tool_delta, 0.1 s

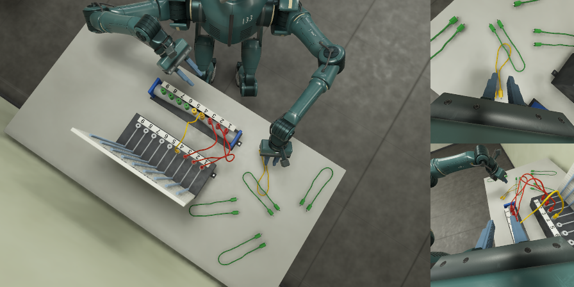R -73 858 338, 62 61 -49, -62 0 -78, 34. L 216 1054 64, -4 88 -46, -100 0 8, 22. Base. Camera 1187, 0 99 13, 100 0 0

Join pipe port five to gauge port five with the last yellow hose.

R500500500500500500500 L506491547505495489500 B500500500
